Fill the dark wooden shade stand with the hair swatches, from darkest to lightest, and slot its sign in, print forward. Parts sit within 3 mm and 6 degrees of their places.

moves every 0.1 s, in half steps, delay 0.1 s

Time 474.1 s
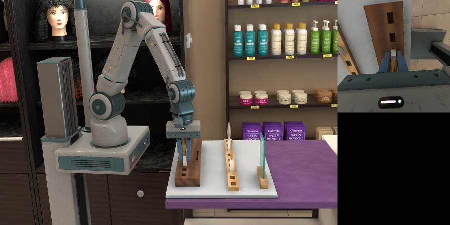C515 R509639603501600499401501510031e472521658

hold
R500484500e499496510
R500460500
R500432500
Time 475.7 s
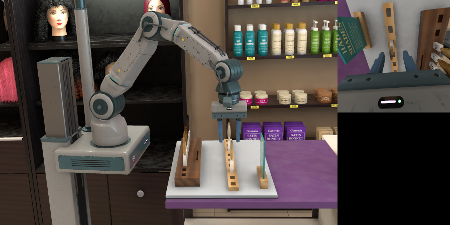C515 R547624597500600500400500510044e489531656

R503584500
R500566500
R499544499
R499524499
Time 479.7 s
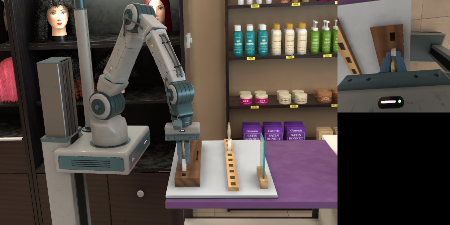C515 R508638593501600499401501510011e474523653

hold
hold
R500504500500500500533
hold
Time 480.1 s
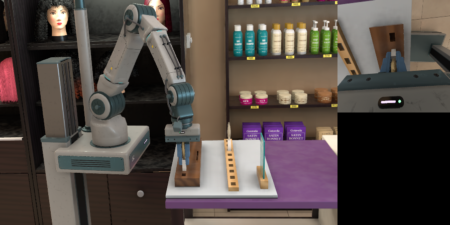C515 R508639593501600499401501510011e475524653

hold
hold
R500494500
R500472500
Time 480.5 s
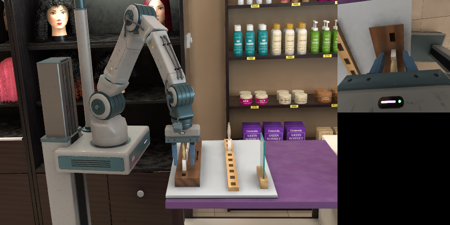C515 R508639593501600499401501510044e475524653

R500444500
R500414500
R506402505
R525414529
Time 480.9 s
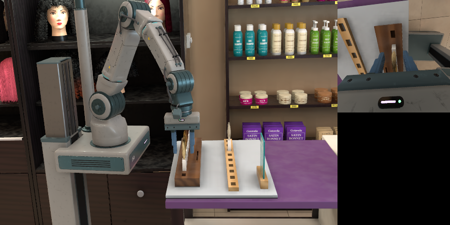C515 R508626593501600499401501510044e470520656

R547436555
R563466573
R569486581
R570500583
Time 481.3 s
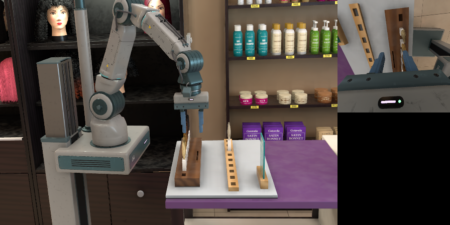C515 R518614605501600499400501510044e465517664

R572504584
R572508584e525506526
R572510584e529508527
R572510584
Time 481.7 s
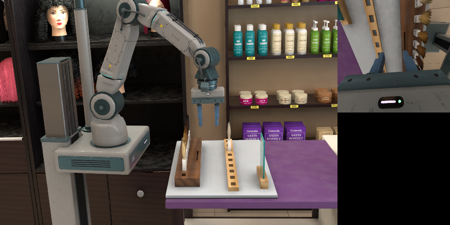C515 R533615623501600499400501510044e468517669

R572512581
R570522580
R566536576
R547564555
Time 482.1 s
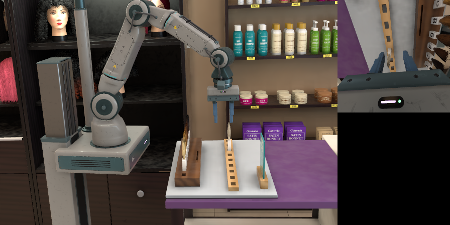C515 R548619640501600499400501510044e475520674

R526586530
R509592511
R501580501
R499558499
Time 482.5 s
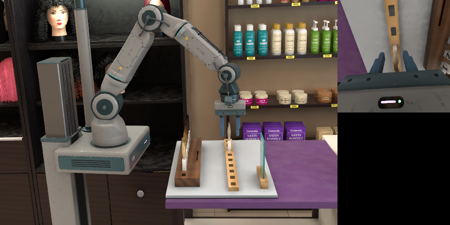C515 R553636646501600499401501510044e486525675

R499536499
R500516500499500499500
hold
hold
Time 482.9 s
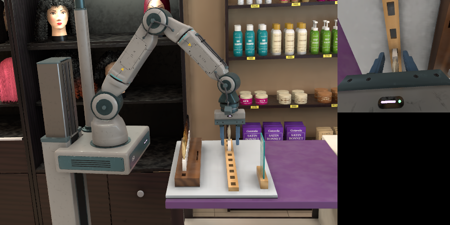C515 R553643646501600499401501510044e490528674

hold
R499500499500500500460
R500500500500500500460
R500500500500500500474
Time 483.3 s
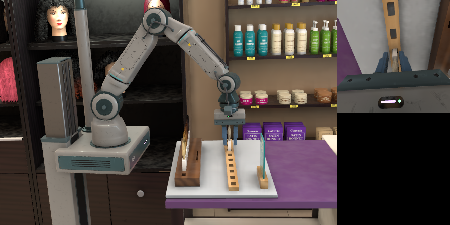C515 R553643646501600499401501510013e490528674

hold
R500486500e493494507
R497464500e480486509
R493450490e472480504
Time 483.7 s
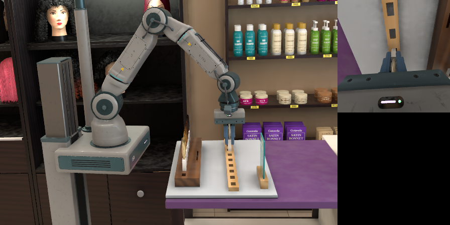C515 R552641646501600499401501510011e489528674

R488452469e474484492
R483464442e482490481
R479476417e491498469
R475486405
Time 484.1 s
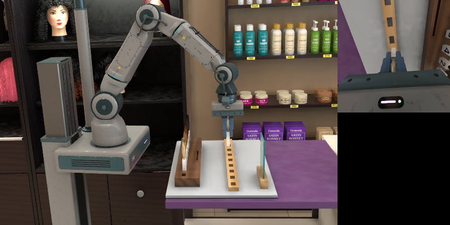C515 R550632638501600499401501510011e484524673

R473494400
R467496400
R465496401
R459498404
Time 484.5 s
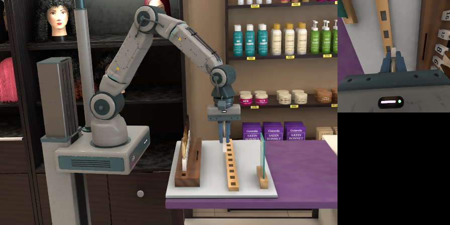C515 R544631617501600499400501510011e484525665

R452500408
R444502414
R435502420e489504468
R429502427
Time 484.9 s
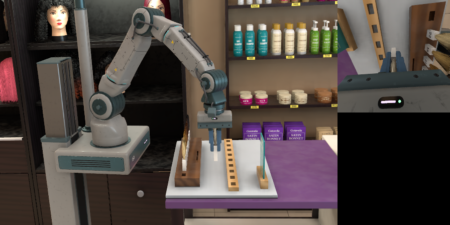C515 R533631598501600499401501510011e482527655

R419502437
R415504450
R414506466
R427508481
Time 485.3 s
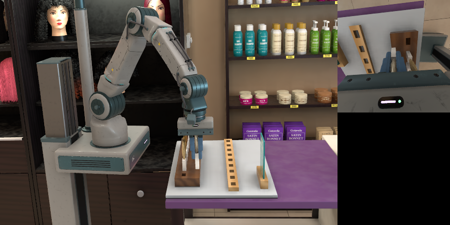C515 R516632586502600499401502510011e477526650

R446508490
R467508497
R486504500
hold
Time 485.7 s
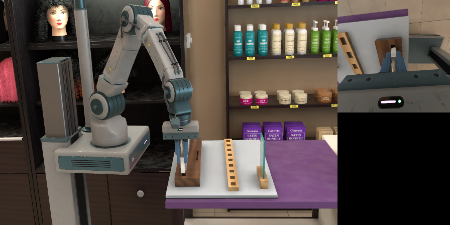C515 R506633584501600499401502510011e472524648

hold
hold
R504500496
R505500491
R504502493
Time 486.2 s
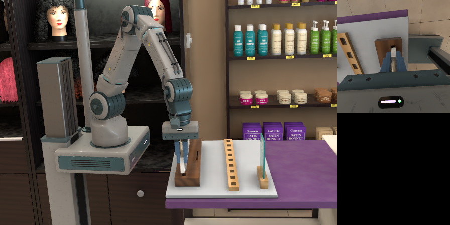C515 R507633583501600499401501510011e472524648

R503506497
R500512500
R500516500
R500520500
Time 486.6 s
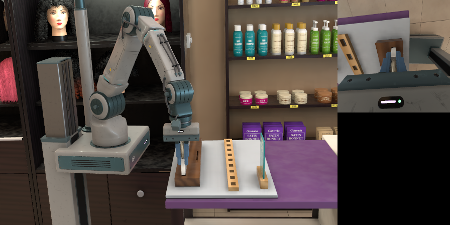C515 R507635582501600499401501510011e473525647

R500520500
R500518500
R500514500
R500508500
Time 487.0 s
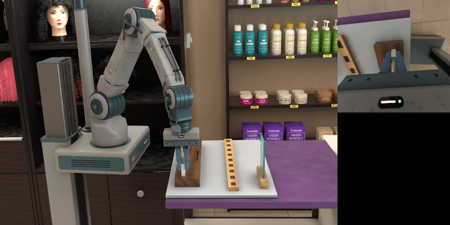C515 R507639582501600499401501510011e474526646

hold
hold
R500500500501500501529
hold
hold
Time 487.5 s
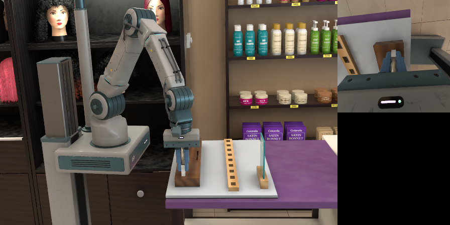C515 R507640582501600499401501510016e475527645

hold
R500486500
R500462500
R500434500
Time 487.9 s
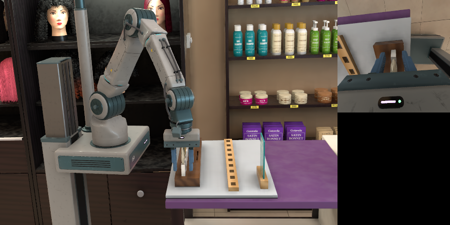C515 R507639582501600499401501510040e475527645

R503412500e475476532
R517408500e482480530
R540414499e495490520
R565432498e513504507
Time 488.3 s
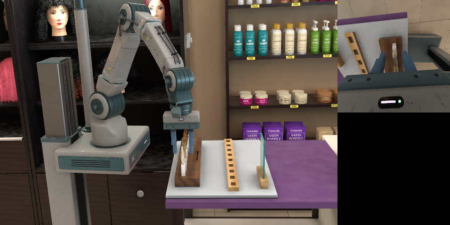C515 R508622582501600499400501510040e470522651

R583452499e531516499
R595468499e544524492
R599478497e552530486
R600486499
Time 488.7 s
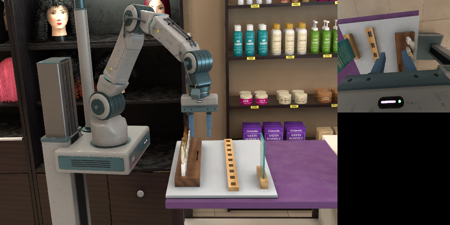C515 R524611582501600499400501510040e476525651

R602492500
R603496498
R602500497499500499500
R599504497
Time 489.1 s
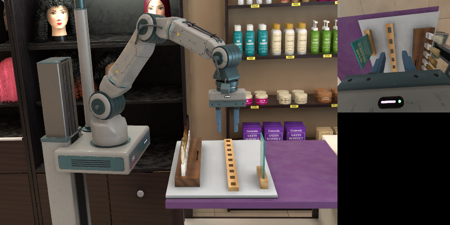C515 R546608582500600499400500510040e488533647

R595508499
R582510498
R562514498
R537510499
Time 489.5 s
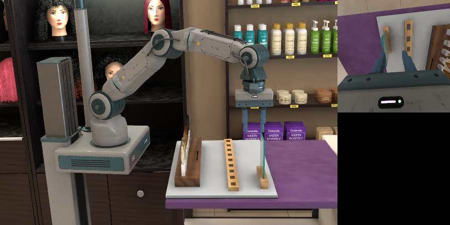C515 R565610582501600499400501510040e499547641

R516506501
hold
hold
hold
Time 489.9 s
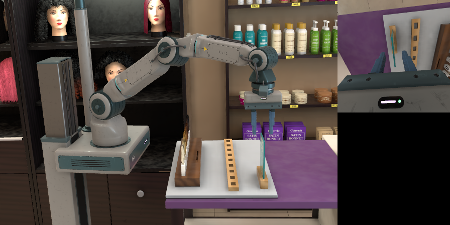C515 R570611582501600499400501510040e502552639

R501518501
R503540503
R502558504
R501560501e510510507
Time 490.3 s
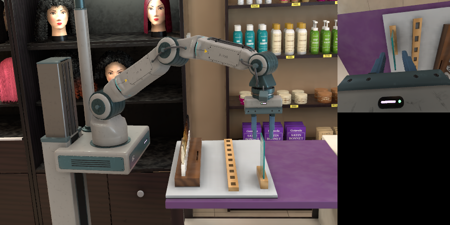C515 R571617582501600499400501510040e503552640

R500548503
R501532501
hold
R499504499
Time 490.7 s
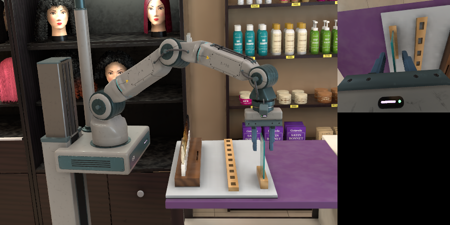C515 R571626583501600499400501510040e504554641

hold
hold
R500500500500500500460
hold
hold
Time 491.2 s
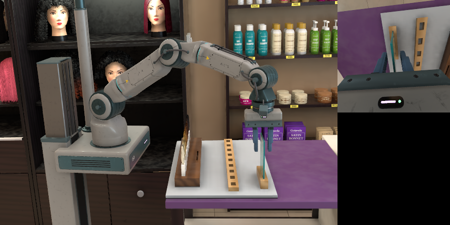C515 R571626582501600499400501510016e504554640

hold
R501496501
R501478501
R501458501
R500448500
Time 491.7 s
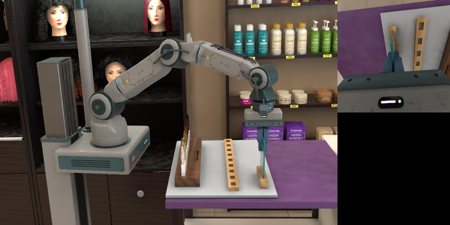C515 R571624583500600499400500510003e504554640

R497452503
R479464522
R457474542501500501500
R442482561503500506500
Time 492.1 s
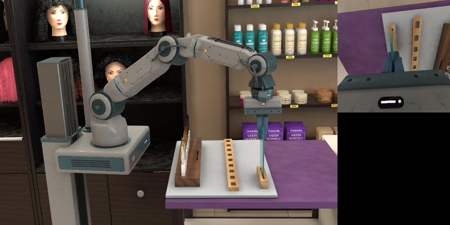C515 R569615584501600499400501510003e502549642

R435488568505500510500
R436494571506500511500
R434496573506500514500e467454549
R434498570508502515500
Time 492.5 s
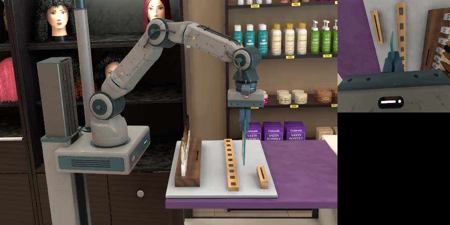C515 R556613598496600502401496510003e493535652

R434502567508502518500
R431504564508500518500
R430508563508500515500
R429510557507500513500
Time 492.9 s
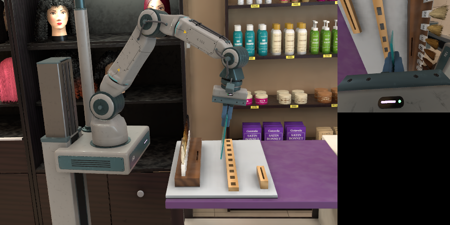C515 R542613612485599506402484510003e486528661

R435512546506500511500
R450516530503500508500
R467518518503500506500
R483512509
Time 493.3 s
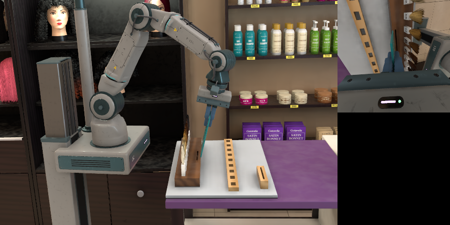C515 R529616622478597510403477509003e479523665

hold
hold
hold
R498496496
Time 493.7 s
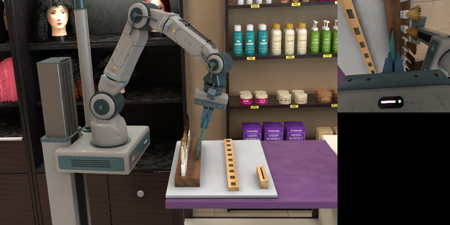C515 R527617623476597511403475509003e478522665

R497494494
R497496494
R501502499
R506506500
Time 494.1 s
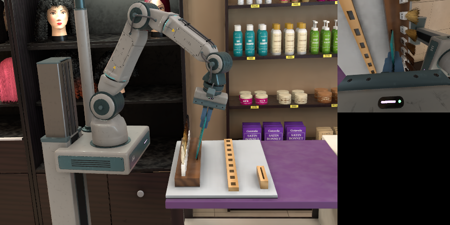C515 R527617622477597511403476509003e478522665

R508508500
R507506498
R504504498
R500504500
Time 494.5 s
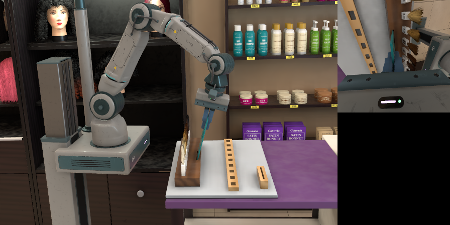C515 R528618622476597511404475509003e479523664

R497506500
hold
R497506500500500500500
hold
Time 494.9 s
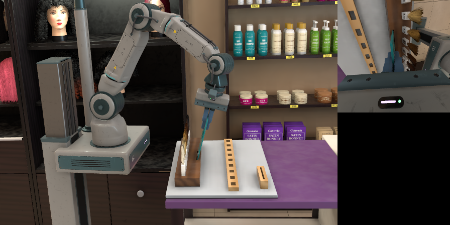C515 R528618622476597511403476509003e479523664

hold
R496500499
R493494499
hold
hold
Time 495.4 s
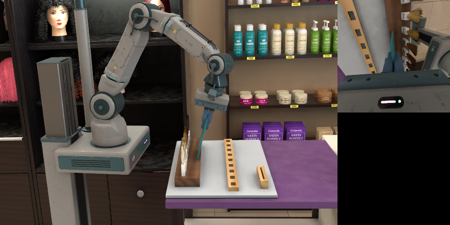C515 R527618621476597511404475509003e479523665

R503504500
R506506500
R506506500
hold
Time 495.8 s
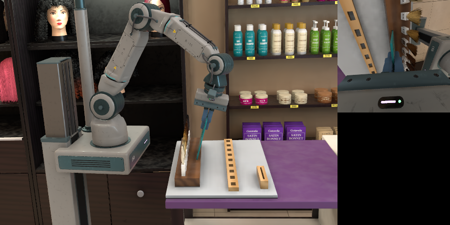C515 R527618621476597511404475509003e479523664

hold
R499504501
hold
hold
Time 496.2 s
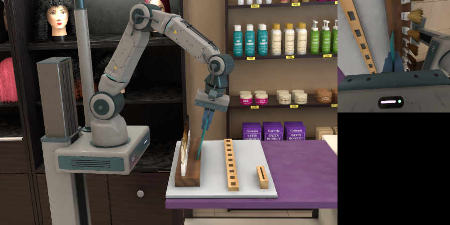C515 R528618622476596511404475509003e480523664

hold
R487498499498500487500
R476496499496500475500
R470496499495502468500
